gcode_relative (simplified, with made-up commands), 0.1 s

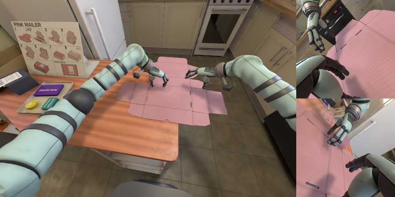R 649 -151 861, 20 18 -96, 42 87 25, 81, tips 13 -10 103, 18 89 104, 4 89 105. L 633 35 835, 0 -2 -100, -14 99 -2, 48, tips 13 -9 105, 18 -69 106, 4 -70 105. Base. Head 9 38. Camera 204 12 1263, 61 12 -79, 14 -99 -4

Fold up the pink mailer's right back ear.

T1 G91 G1 X8.1 Y-12.3 Z2.8 A3.0 B-1.1 C-2.3 S80.6
T2 G91 G1 X0.1 Y0.0 Z-8.5 A0.2 B-0.2 C-0.1 S48.6
